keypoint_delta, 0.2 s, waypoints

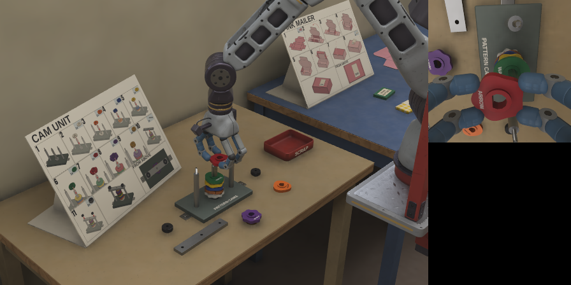R 19 839 1387, 0 100 0, -71 0 70, 34, tips 18 -25 130, 18 25 130, -18 24 130, -18 -24 130. Base. Camera 1746, 0 49 87, 100 -1 0

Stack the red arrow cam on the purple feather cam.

R530510470490500511510500489t499504498i500493498m500493498r500507497 B500500500
